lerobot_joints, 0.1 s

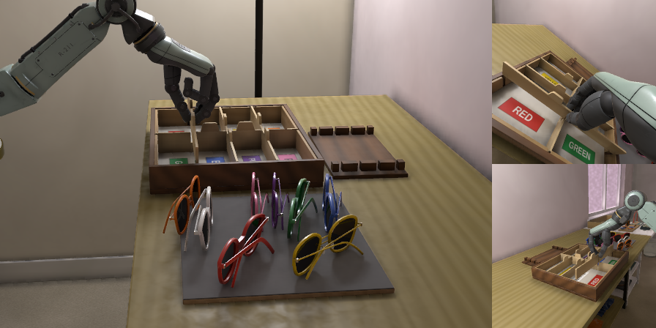R joints 5 -1 131 5 -90 -3, 530 0 93, 5 4 -100, 100 1 5, 1, tips 20 46 148, 31 66 150, 8 65 150, -14 52 68. Torso joints 601. Base. Camera 426 -1301 467, 15 93 -35, 99 -16 0
{"j1.pos": 5.1, "j2.pos": -1.2, "j3.pos": 130.8, "j4.pos": 5.1, "j5.pos": -89.9, "j6.pos": -3.1, "grip.pos": 1, "thumb_x.pos": 19.6, "thumb_y.pos": 45.5, "thumb_z.pos": 148.4, "index_x.pos": 30.6, "index_y.pos": 66.0, "index_z.pos": 149.6, "middle_x.pos": 7.8, "middle_y.pos": 64.9, "middle_z.pos": 149.9, "ring_x.pos": -13.9, "ring_y.pos": 51.7, "ring_z.pos": 67.6, "t1.pos": 601.1, "forward.pos": 0.0, "left.pos": 0.0, "turn_left.pos": 0.0}

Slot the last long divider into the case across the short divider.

{"j1.pos": 4.2, "j2.pos": -2.0, "j3.pos": 130.7, "j4.pos": 3.9, "j5.pos": -88.4, "j6.pos": -3.1, "grip.pos": 0, "thumb_x.pos": 20.7, "thumb_y.pos": 55.3, "thumb_z.pos": 145.1, "index_x.pos": 29.8, "index_y.pos": 61.7, "index_z.pos": 148.0, "middle_x.pos": 7.4, "middle_y.pos": 59.0, "middle_z.pos": 147.0, "ring_x.pos": -13.9, "ring_y.pos": 51.8, "ring_z.pos": 67.6, "t1.pos": 601.1, "forward.pos": 0.0, "left.pos": 0.0, "turn_left.pos": 0.0}
